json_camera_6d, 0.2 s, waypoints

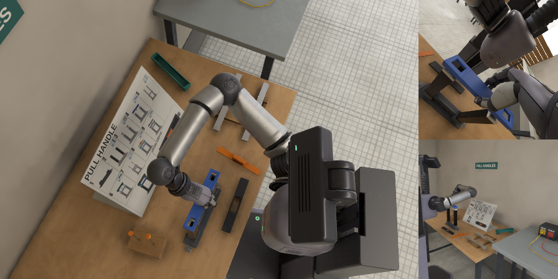R -19 170 1116, 4 39 92, 93 32 -17, 27, tips 15 19 104, 17 59 107, 3 58 105, -8 34 56. Base. Camera 1349, 1 -37 -93
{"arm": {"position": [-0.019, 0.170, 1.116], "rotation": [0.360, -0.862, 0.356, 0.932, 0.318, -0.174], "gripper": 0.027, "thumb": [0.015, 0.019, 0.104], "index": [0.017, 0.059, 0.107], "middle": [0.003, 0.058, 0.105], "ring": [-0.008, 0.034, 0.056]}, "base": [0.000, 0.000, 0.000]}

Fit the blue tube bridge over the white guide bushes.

{"arm": {"position": [-0.020, 0.172, 1.119], "rotation": [0.360, -0.869, 0.339, 0.932, 0.316, -0.180], "gripper": 0.012, "thumb": [0.016, 0.043, 0.097], "index": [0.017, 0.046, 0.104], "middle": [0.004, 0.049, 0.101], "ring": [-0.008, 0.034, 0.056]}, "base": [0.000, 0.000, 0.000]}
